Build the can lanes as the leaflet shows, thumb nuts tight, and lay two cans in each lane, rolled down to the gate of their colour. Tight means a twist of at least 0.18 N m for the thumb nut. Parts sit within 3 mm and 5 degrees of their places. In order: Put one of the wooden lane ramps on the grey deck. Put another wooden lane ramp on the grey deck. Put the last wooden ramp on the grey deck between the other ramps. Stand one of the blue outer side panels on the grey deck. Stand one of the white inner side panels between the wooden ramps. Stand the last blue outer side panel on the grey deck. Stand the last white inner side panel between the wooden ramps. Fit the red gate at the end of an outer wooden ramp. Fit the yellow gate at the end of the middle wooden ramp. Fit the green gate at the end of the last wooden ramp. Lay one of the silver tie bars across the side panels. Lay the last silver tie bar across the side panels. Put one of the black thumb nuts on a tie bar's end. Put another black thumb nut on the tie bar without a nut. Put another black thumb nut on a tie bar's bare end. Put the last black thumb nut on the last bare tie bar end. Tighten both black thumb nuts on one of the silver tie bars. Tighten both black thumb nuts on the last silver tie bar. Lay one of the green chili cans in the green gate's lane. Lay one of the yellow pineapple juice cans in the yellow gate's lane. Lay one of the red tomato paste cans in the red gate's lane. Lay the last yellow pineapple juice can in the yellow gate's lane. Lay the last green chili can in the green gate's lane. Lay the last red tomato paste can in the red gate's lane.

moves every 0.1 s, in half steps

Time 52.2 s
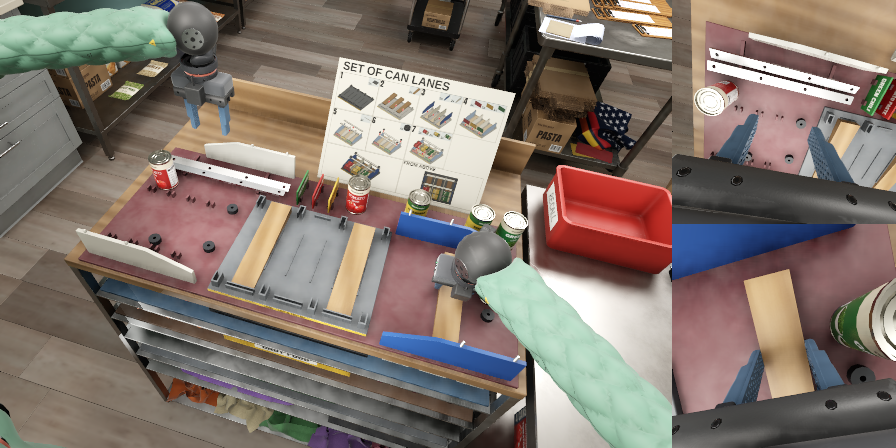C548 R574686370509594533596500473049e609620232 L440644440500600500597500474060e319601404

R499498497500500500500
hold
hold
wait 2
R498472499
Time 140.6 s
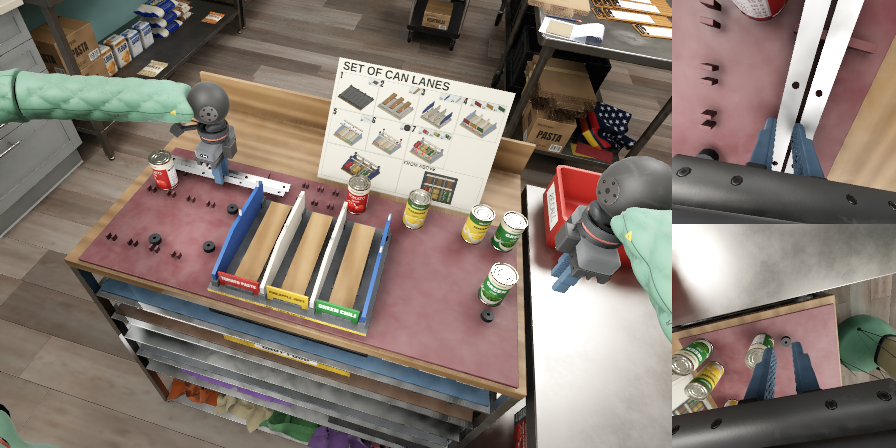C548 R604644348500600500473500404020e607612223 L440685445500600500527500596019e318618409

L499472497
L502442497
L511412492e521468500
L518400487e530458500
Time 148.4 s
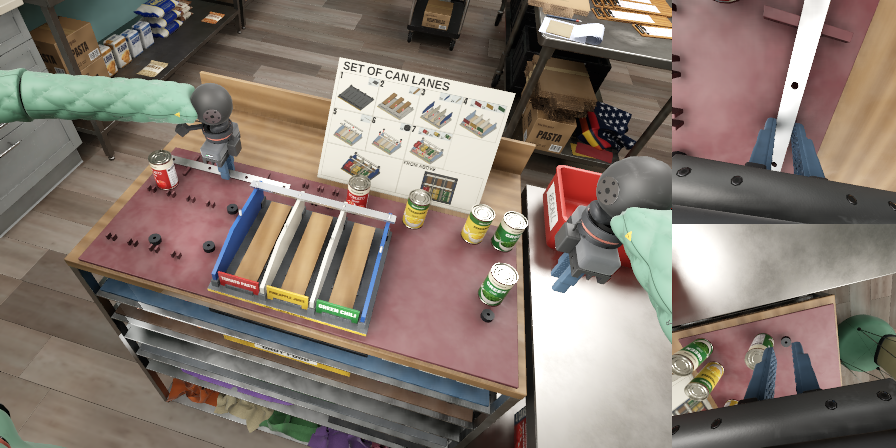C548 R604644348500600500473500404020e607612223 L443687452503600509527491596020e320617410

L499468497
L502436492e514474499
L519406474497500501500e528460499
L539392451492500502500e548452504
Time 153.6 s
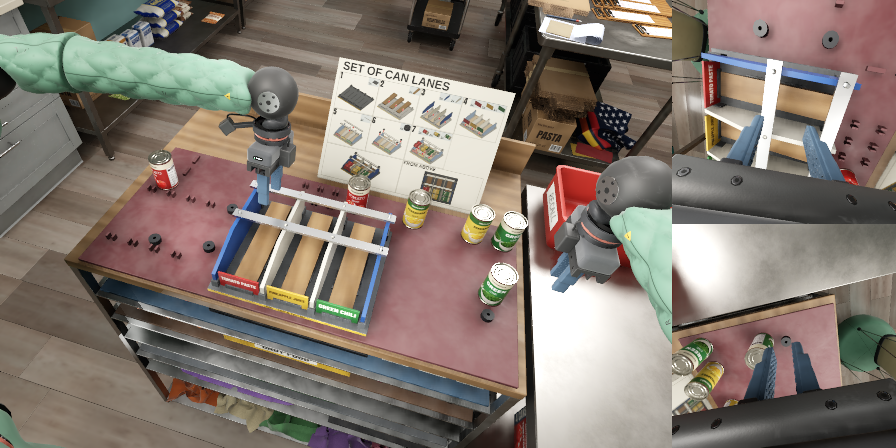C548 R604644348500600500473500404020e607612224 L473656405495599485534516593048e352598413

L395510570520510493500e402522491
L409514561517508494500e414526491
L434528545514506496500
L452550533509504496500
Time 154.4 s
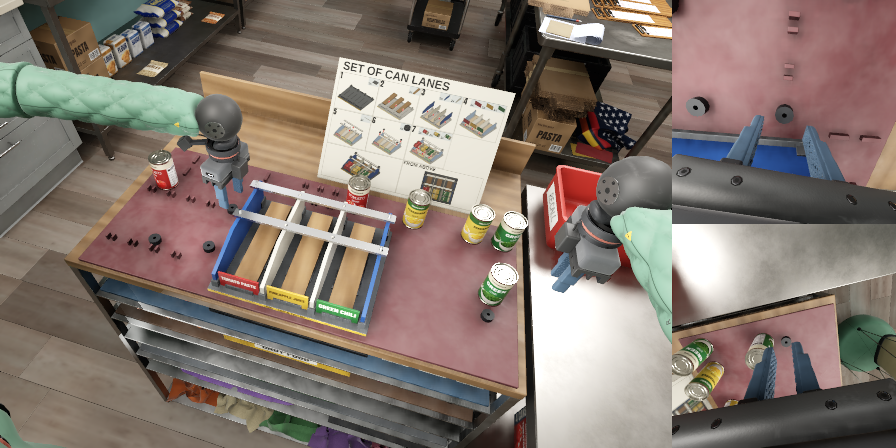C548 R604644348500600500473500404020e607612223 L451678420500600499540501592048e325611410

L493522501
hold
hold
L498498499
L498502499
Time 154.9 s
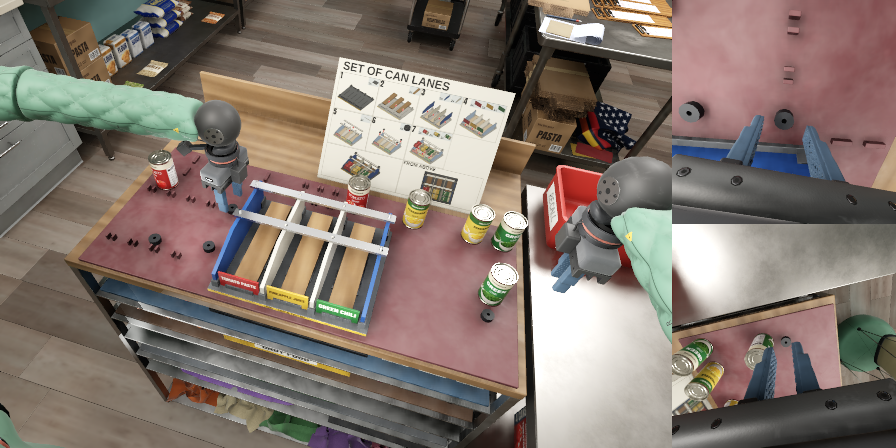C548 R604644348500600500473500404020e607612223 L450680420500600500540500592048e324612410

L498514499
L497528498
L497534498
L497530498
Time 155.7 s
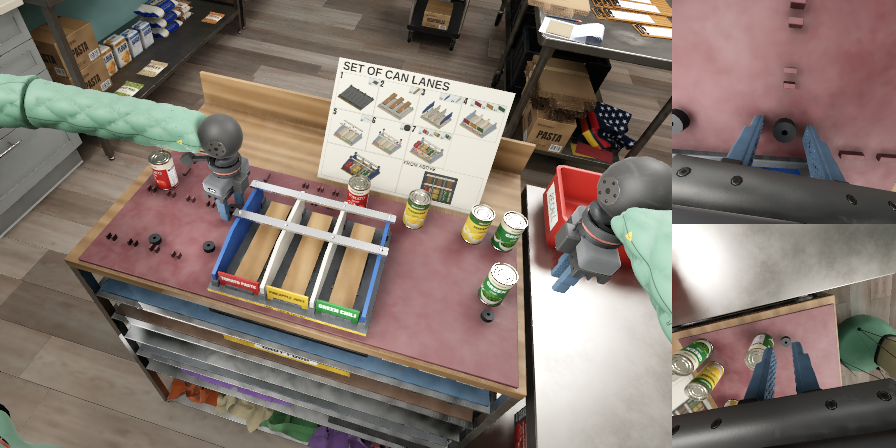C548 R604644348500600500473500404020e607612223 L451687420500600500540500592048e325616411

L496498500500500500460
L497498501500500500460
L498498499500500500475
hold
hold
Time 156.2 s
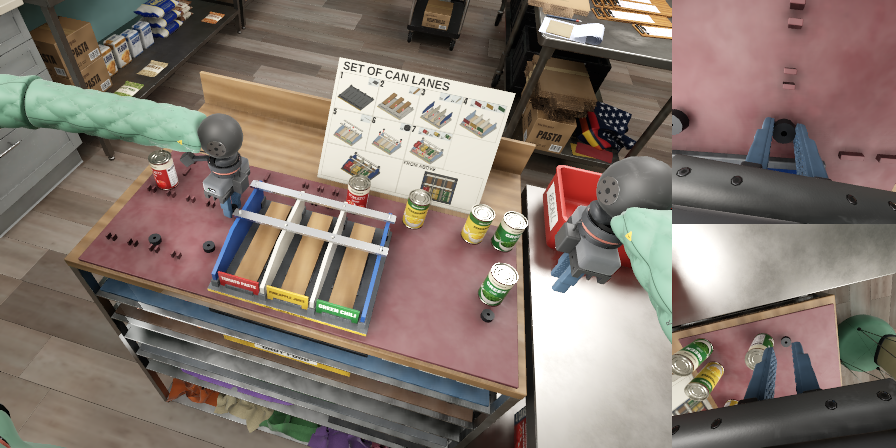C548 R604644348500600500473500404020e607612223 L450687420500600500540500592025e325616411

hold
hold
L500466500
L504432500e513474498
L513396501e521456496
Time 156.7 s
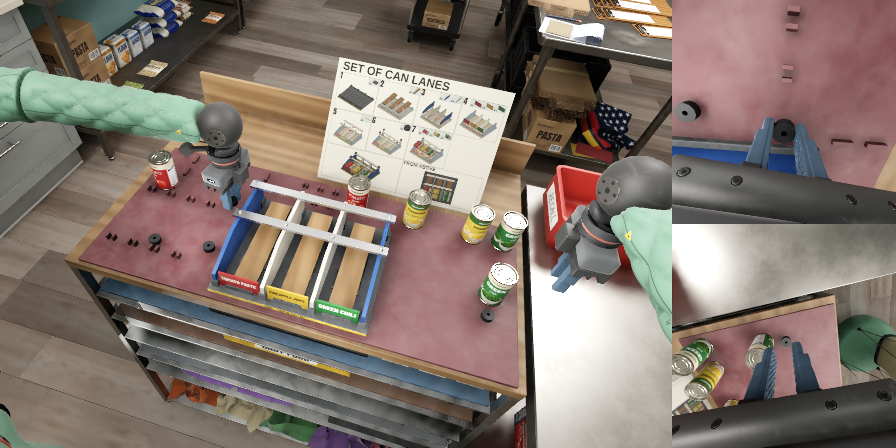C548 R604644348500600500473500404020e607612223 L451678420500600500540500592025e325613411

L527380501e534448496
L544394504
L556424506
L556454506
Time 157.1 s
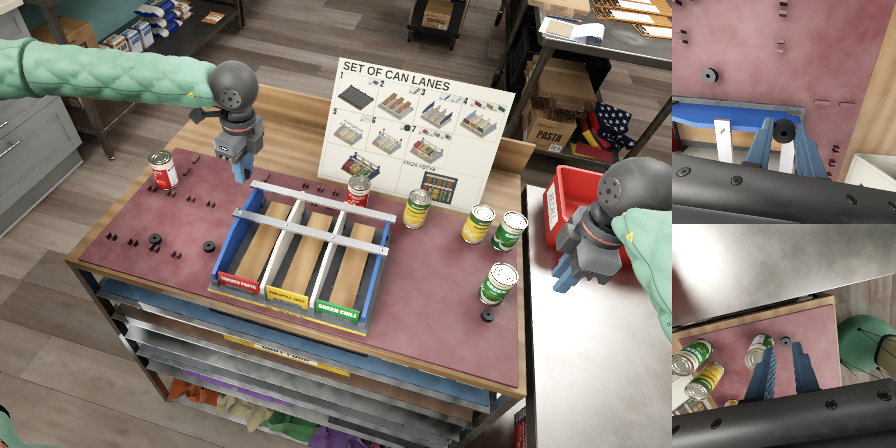C548 R604644348500600500473500404020e607612223 L462658421499600500540500592025e334603411

L545474505
L522490501
L504494500
hold
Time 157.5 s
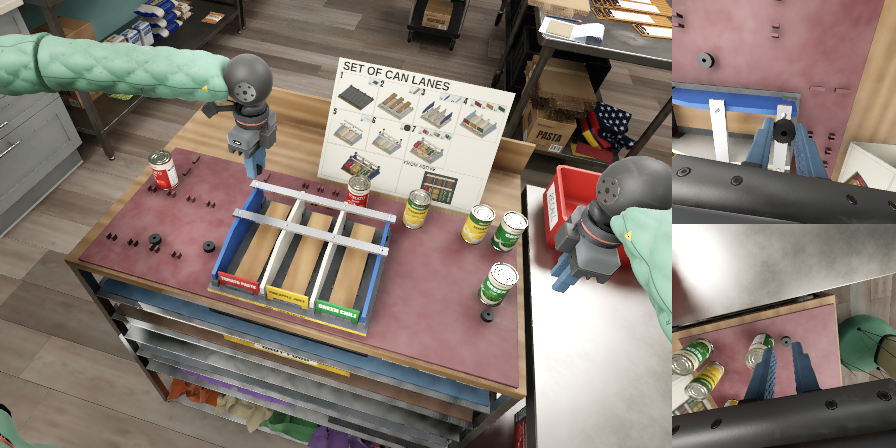C548 R604644348500600500473500404020e607612223 L466657422500600500540500592025e340601411

hold
L498516499
L498532499
L496530500e512512507
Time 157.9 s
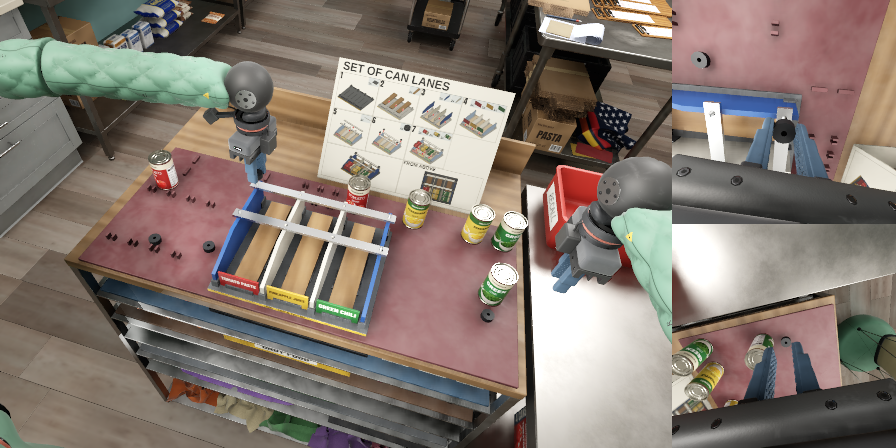C548 R604644348500600500473500404020e607612223 L467661422500600500540500592025e340603412

L496518500
L497508498
L497508498
L497506498
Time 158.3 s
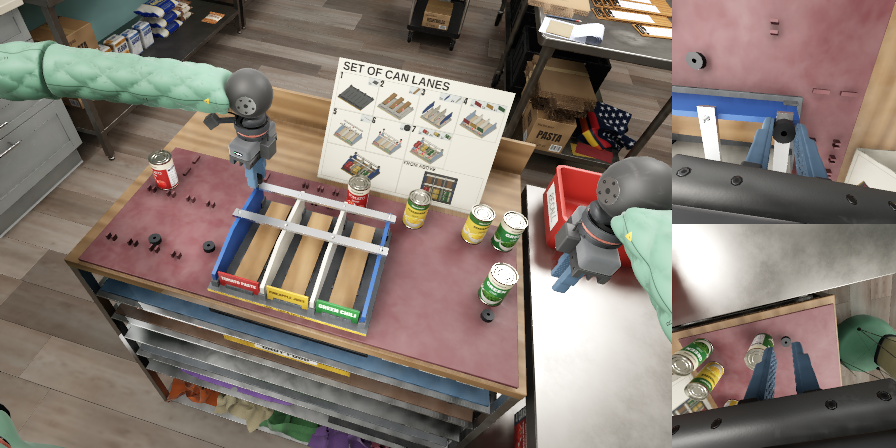C548 R604644348500600500473500404020e607612223 L466664422500600500540500592025e340603412

L498506499
L498502499
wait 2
L497500498500500500511
hold
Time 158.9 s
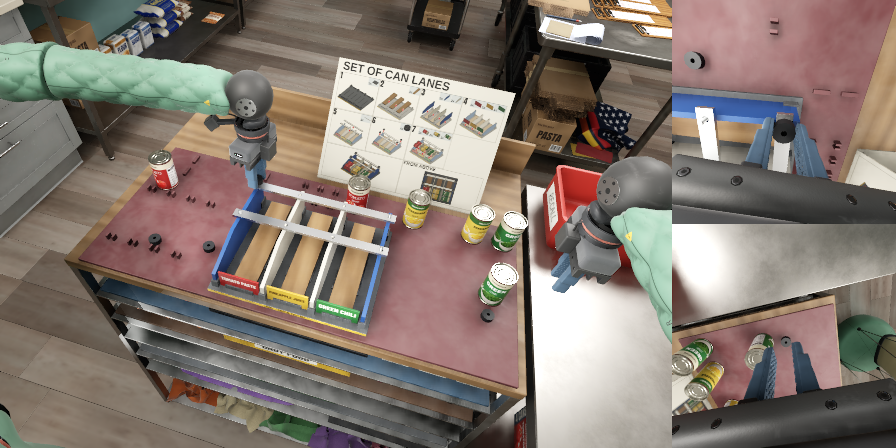C548 R604644348500600500473500404020e607612223 L466664422500600500540500592025e340604412

hold
hold
L497496501
hold
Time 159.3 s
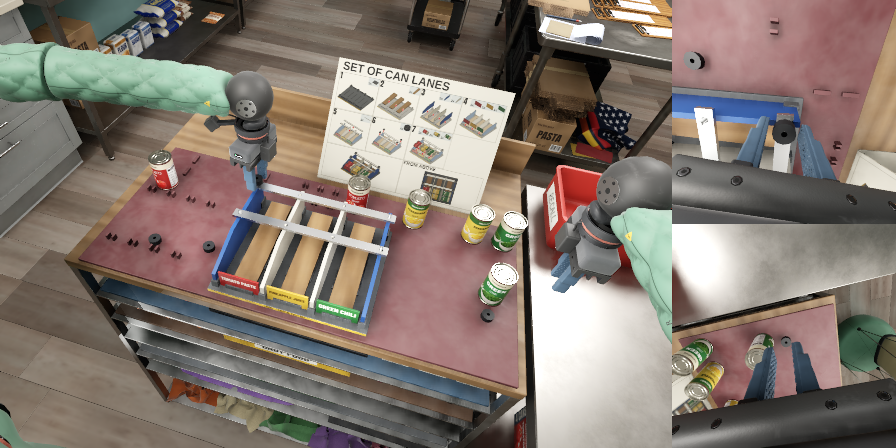C548 R604644348500600500473500404020e607612223 L466665422499600500540500592036e340604413

hold
hold
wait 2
L497470498
L494446494500502500512
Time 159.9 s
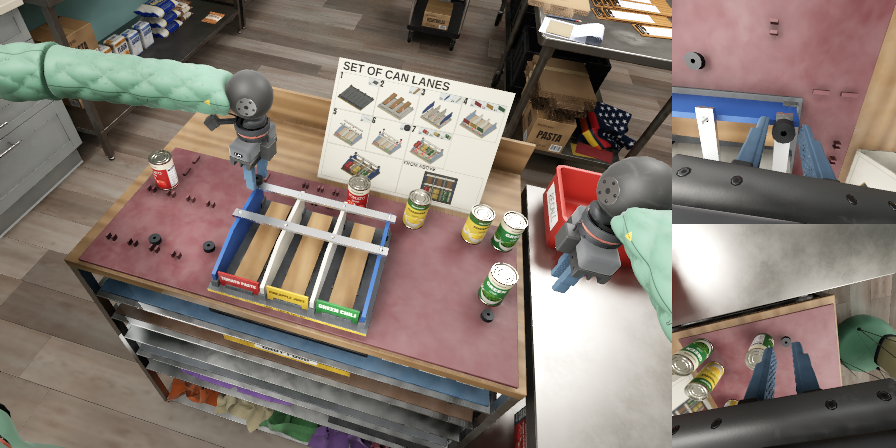C548 R604644348500600500473500404020e607612223 L466663422499600500540500592036e340603412

L484442480
L467460461500502500500
L445488438500504500500e458498488
L428518416498504499500e443510487
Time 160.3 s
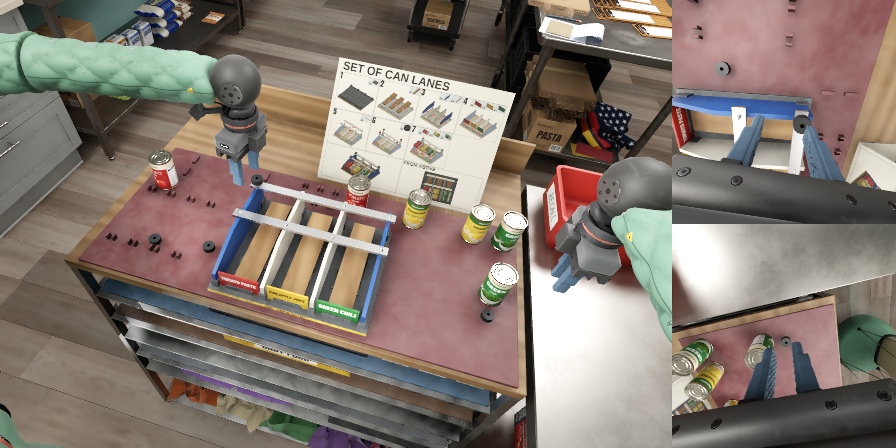C548 R604644348500600500473500404020e607612223 L462654416500600501542500591048e333600409

L424548410498504499500e443526491
L429568415500504500500e450534495
L441584429500504500500e463540500
L455588445498504499500e473542503
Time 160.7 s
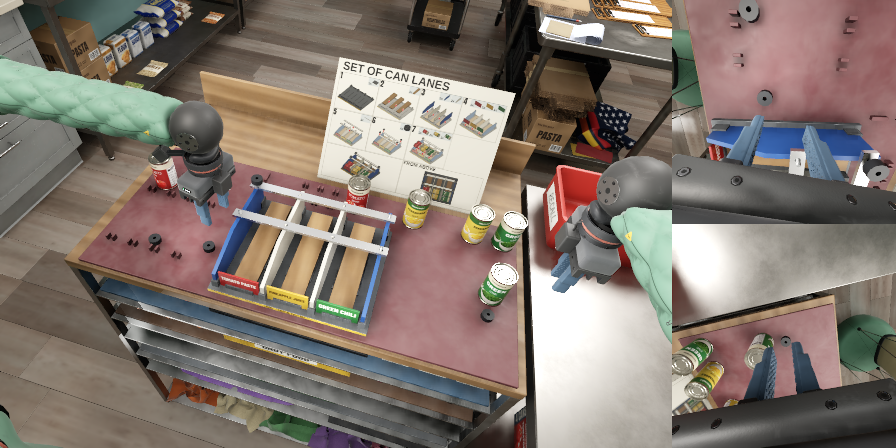C548 R604644348500600500473500404020e607612223 L446668396500600501545499589048e321606407

L471570466
L482546479
L490522490
L494506494
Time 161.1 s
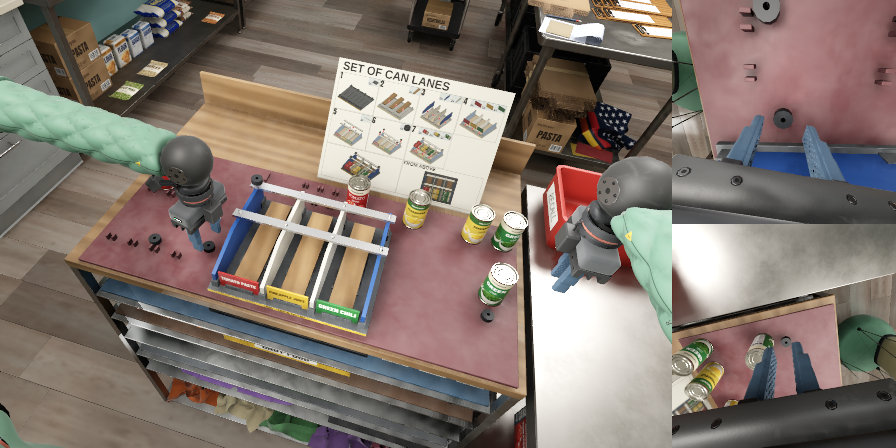C548 R604644348500600500473500404020e607612223 L442680391500600500546500589048e318611407

hold
hold
L497514501
L497530501
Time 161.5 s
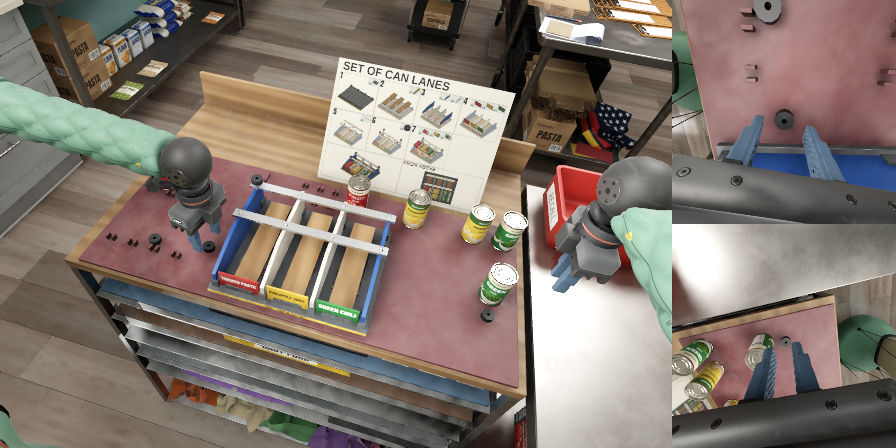C548 R604644348500600500473500404020e607612223 L442681391500600500546500589048e318612408

L497534501
L498528499
L497516498
hold
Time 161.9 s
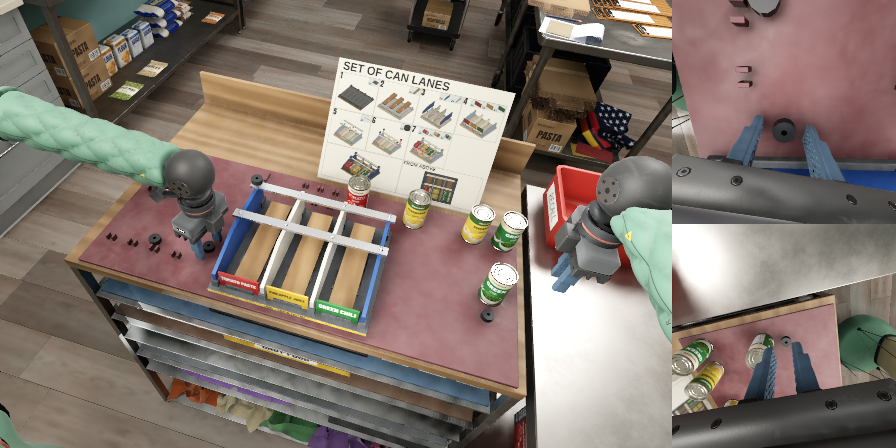C548 R604644348500600500473500404020e607612223 L442687391500600500546500589048e318615409

hold
L498498499500500500460
L498498499500500500460
L498498499500500500460
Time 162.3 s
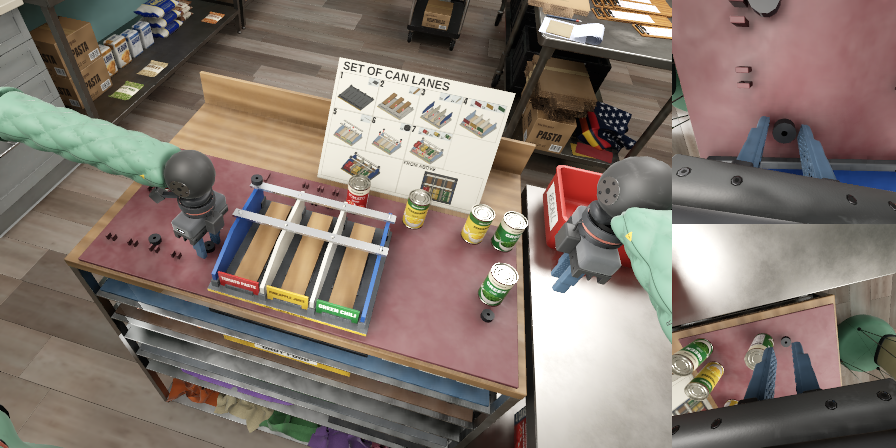C548 R604644348500600500473500404020e607612223 L442687391500600500546500589025e318615409

L498498499500500500475
hold
hold
L498474499e507488499
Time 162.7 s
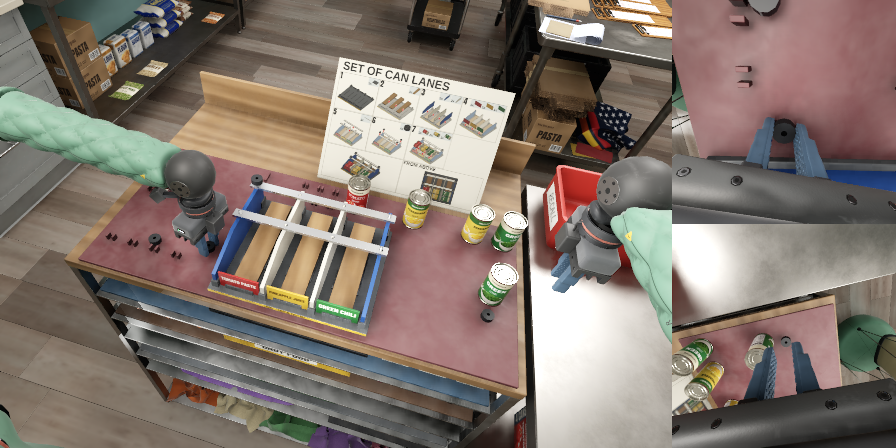C548 R604644348500600500473500404020e607612223 L442687391500600500546500589024e319615409

L502448501e509474496
L512420507e514466496
L522404510e526462498
L531400515e534460501
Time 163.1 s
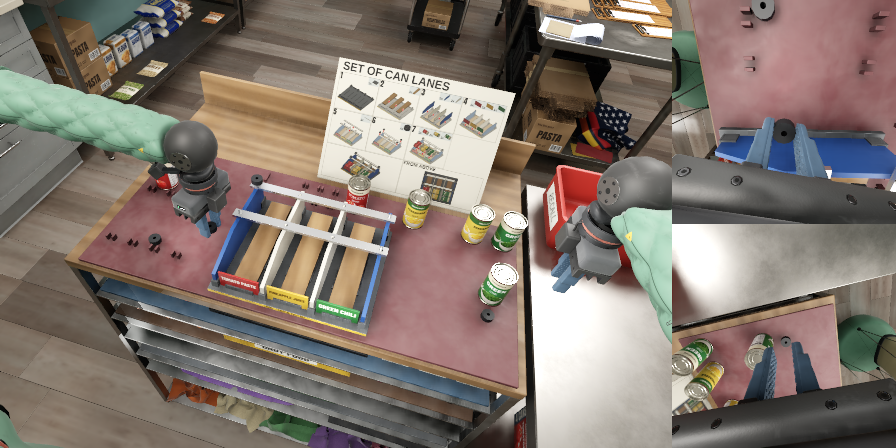C548 R604644348500600500473500404020e607612223 L446670393500600500546500589024e320608407

L537412516e544462504
L547434522e555470508
L554456526e562478512
L547474522
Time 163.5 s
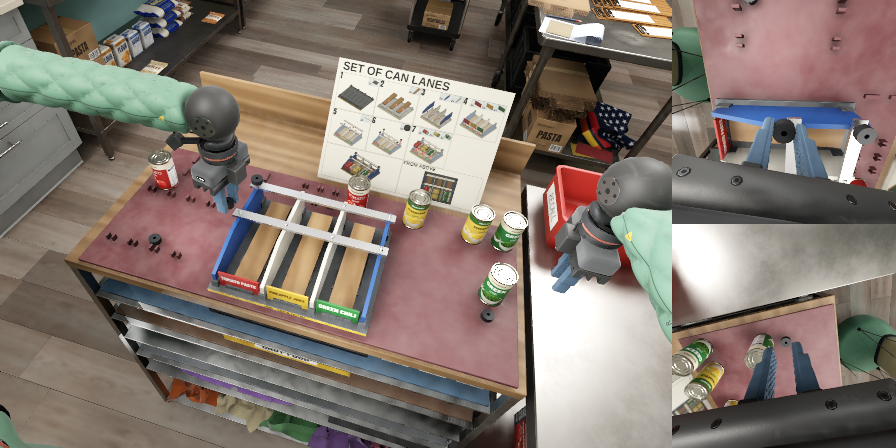C548 R604644348500600500473500404020e607612223 L455658397500600500546500589024e329600408

L534486517
L516494509
hold
hold
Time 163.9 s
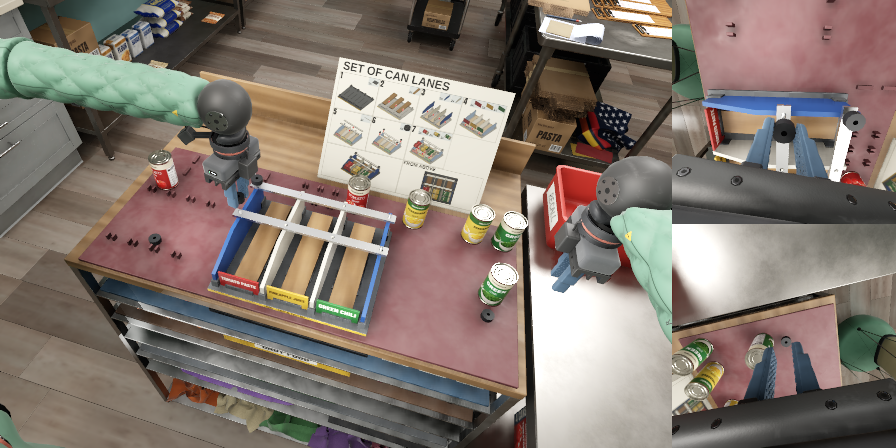C548 R604644348500600500473500404020e607612223 L460657399500600500546500589024e334599409

hold
L498516499
L498532499
L497530498
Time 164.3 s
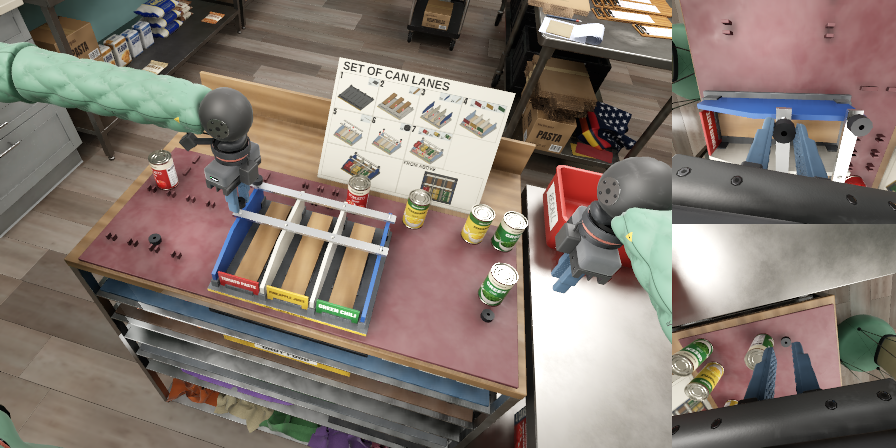C548 R604644348500600500473500404020e607612223 L460661399500600500546500589024e334601410

L497518498
L497510498
L496508500500498500500
L496506500
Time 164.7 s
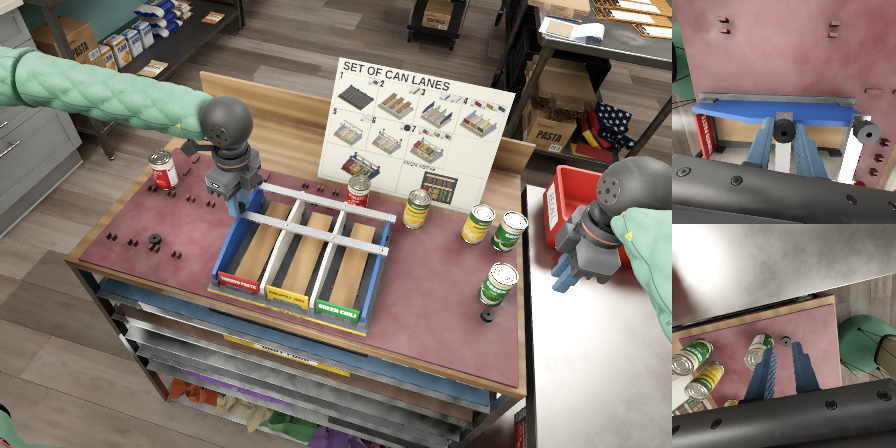C548 R604644348500600500473500404020e607612223 L460664399500600500545500589024e334602410

L498504499
L498502499
hold
hold
L497500498500500500512
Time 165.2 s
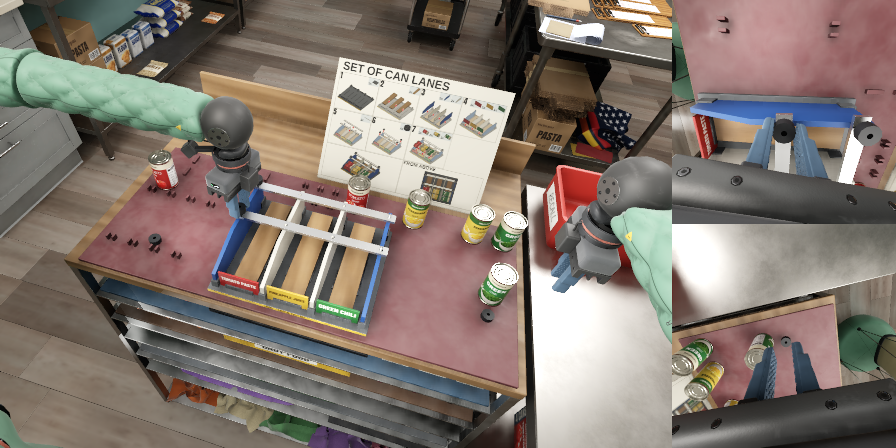C548 R604644348500600500473500404020e607612223 L460664399500600500545500589024e334603411

L497498498
hold
hold
hold
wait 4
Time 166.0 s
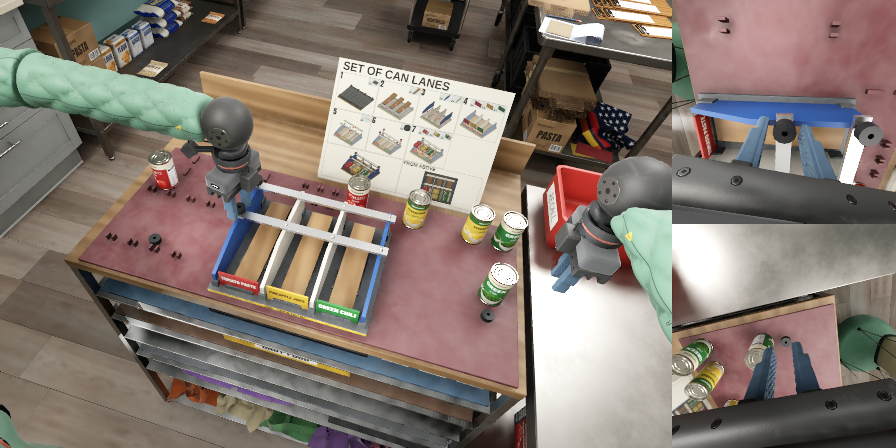C548 R604644348500600500473500404020e607612223 L460664399500600500545500589036e334603410

R490508501500482496528 L497472501e508488498
R483522502499462490500 L494446499e504478493
R474538502499442486500 L476434498e485480490
R469548506501428482500 L452436496e462490486
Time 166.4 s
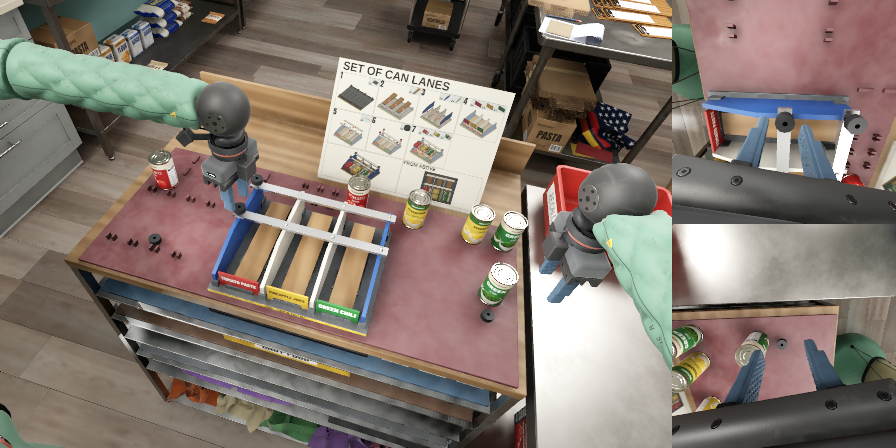C548 R601649348506600500498500400048e607614223 L458656399500600500545500589036e332599408

R466556508503420481500 L418444496e432502478
R465560510505420482500 L395458495e410514473
R464570512508418482500 L390466496e405522470
R465574513511420483500 L402474496e414524470
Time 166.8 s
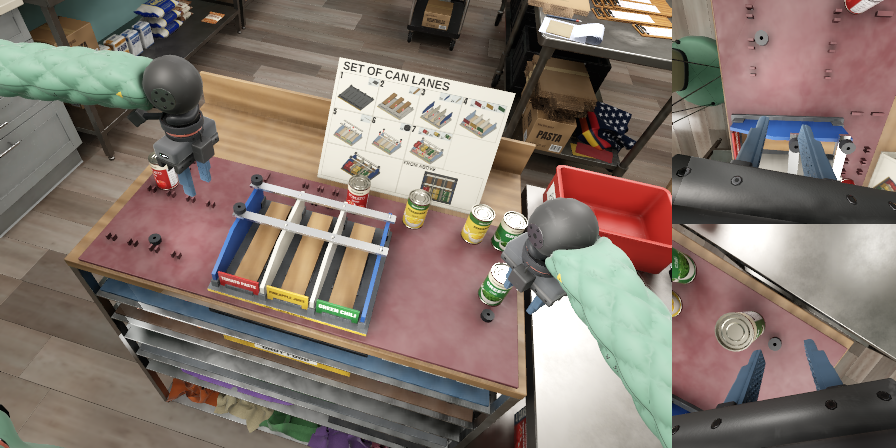C548 R594663351517598511554500416048e608619220 L439646398500600500545500589036e313600401

R472574510511432488500 L429484495
R476570507509444491500 L454488497
R483552506507462495500 L478494499
R486534504505476498500
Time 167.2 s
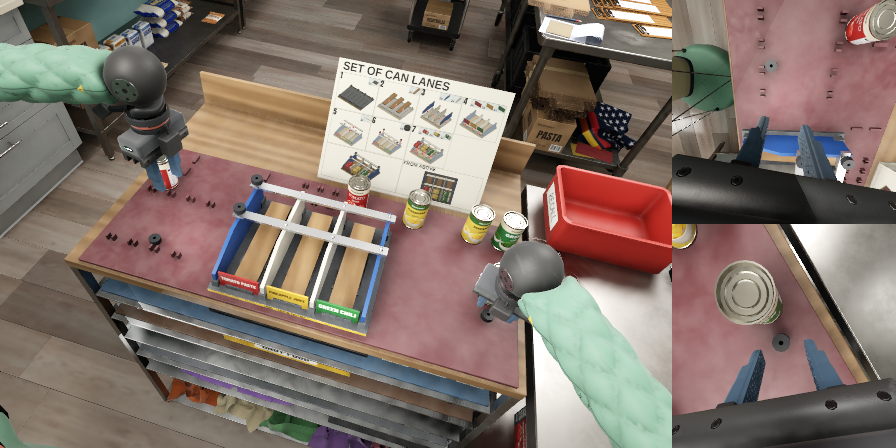C548 R589677352516596525584500445048e609626216 L428644397500600500545500589036e303604397

R493514501503488499500
hold
R497496498
hold
R498498499
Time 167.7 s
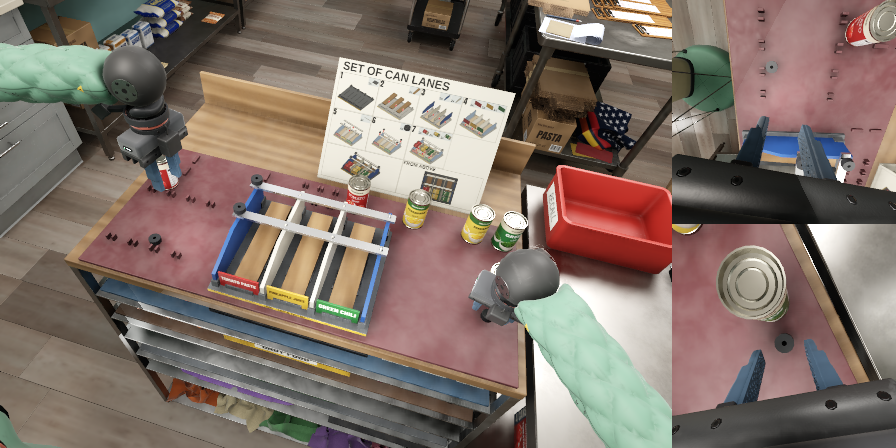C548 R589680353515595527587500450048e609627215 L428644397500600500545500589036e303603397

R501508503
R503518506
R503522506
R502518505e502498517
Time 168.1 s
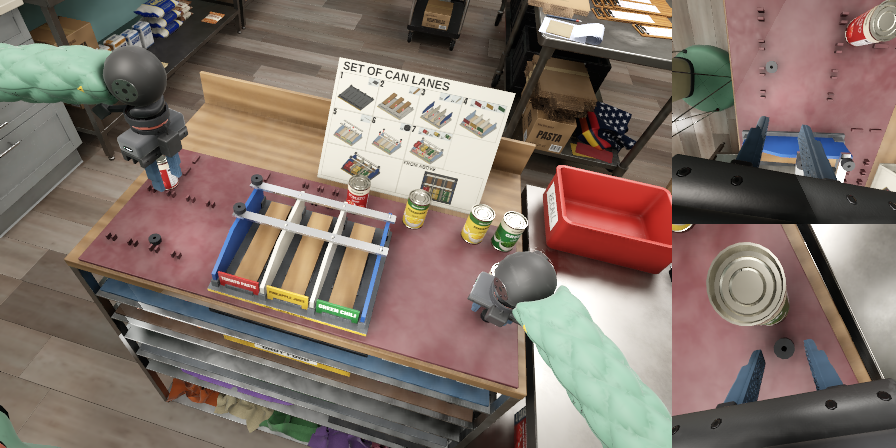C548 R589683354515595527586500450048e609628216 L428644397500600500545500589036e303603397

R500516504
R500512504501500498500
hold
R500500500
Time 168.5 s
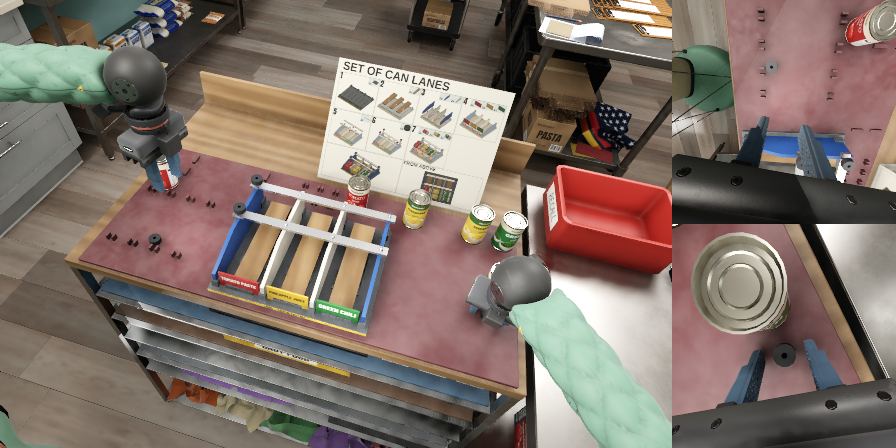C548 R590687355515595527586500450048e610628217 L428644397500600500545500589036e303603397

hold
R498498499500500500460
R497496498500500500460
R497496498500500500460
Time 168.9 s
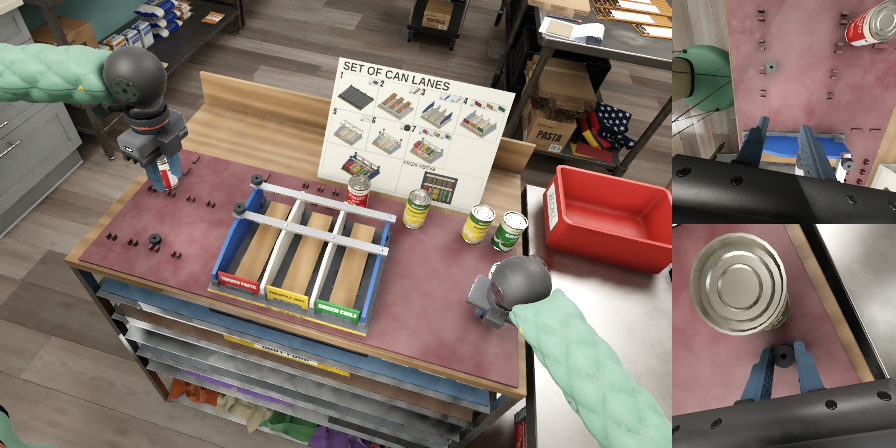C548 R590687355515595527586500450025e610628217 L428644397500600500545500589036e303603397

R498496499500500500475
hold
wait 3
R486478504
R472458510
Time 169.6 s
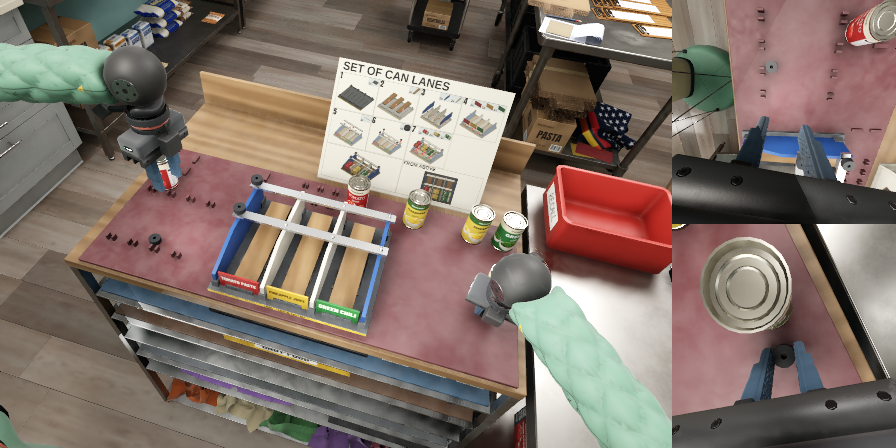C548 R589684355515595527586500450025e610628217 L428644397500600500545500589036e303603397

R446442523
R422438534e498462565
R404438541e495456584
R400442545e493454587
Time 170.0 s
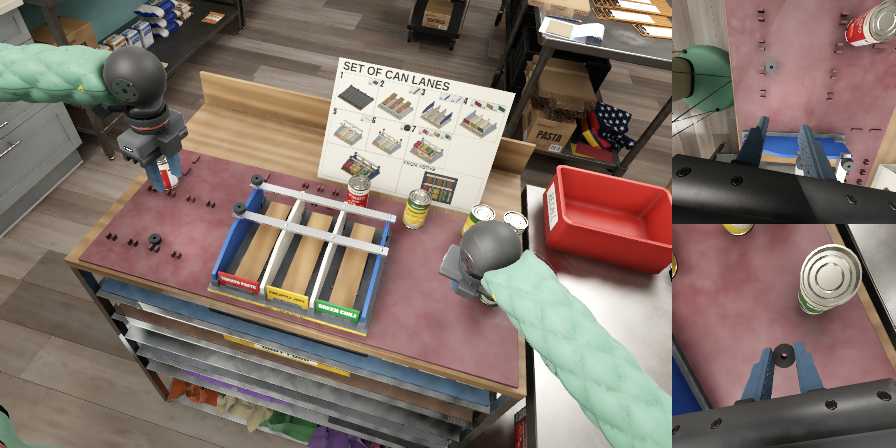C548 R572672363516595527586500450025e609621228 L428644397500600500545500589036e303603397

R400444545e488454592
R398446544e484456594
R398448544e481458597
R399450542e477456595
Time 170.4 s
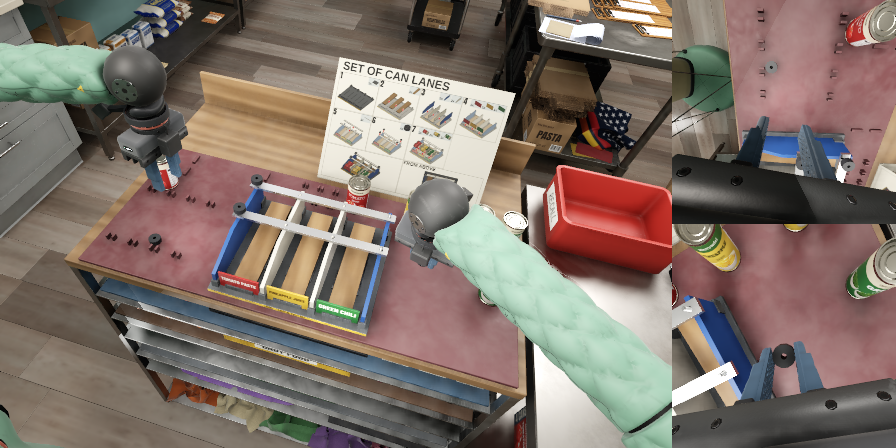C548 R551662372516595527586500450025e606611245 L428644397500600500545500589036e303603397

R407458540e474458588
R417468534
R441480524
R459488516
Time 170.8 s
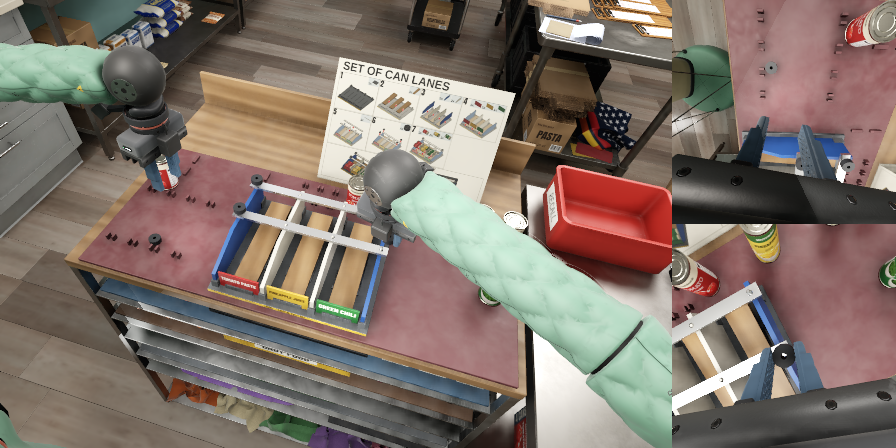C548 R536656378516595526586500450025e600603260 L428644398500600500545500589036e303603397

R481494505
hold
hold
hold
hold
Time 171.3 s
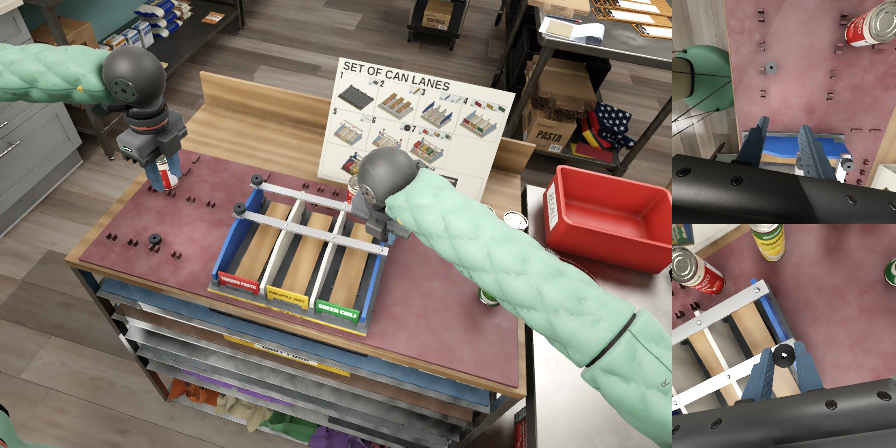C548 R534656379515595527586500450025e600603262 L428644398500600500545500589036e303603397

hold
R502498497
R505500496
hold
hold
